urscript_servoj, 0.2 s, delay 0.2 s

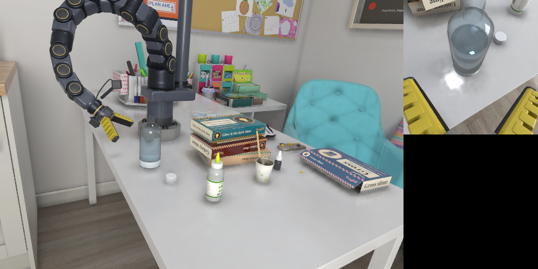R joints 56 17 30 27 -13 19 -138, 208 -187 103, 43 67 -60, 84 -54 0, 88. Camera 947 -376 385, -80 49 -35, 49 87 9
servoj([0.9761, 0.2942, 0.5301, 0.4767, -0.2282, 0.3239, -2.4116])
rq_move(0)

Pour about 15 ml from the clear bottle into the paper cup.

servoj([0.9723, 0.2976, 0.5318, 0.4768, -0.2322, 0.3197, -2.4162])
